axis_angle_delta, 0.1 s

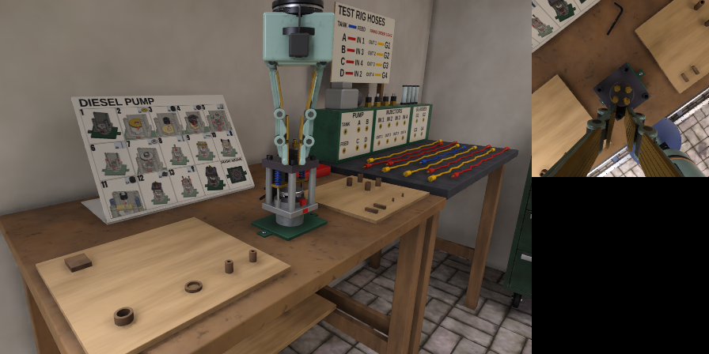R 576 -38 161, 0 0 -100, -69 -73 0, 19. Camera 141 435 283, 71 -65 -26, -68 -74 1

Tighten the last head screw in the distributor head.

position: 0.4 0.4 0.0; rotation: -0.19 0.01 -0.98 0.2
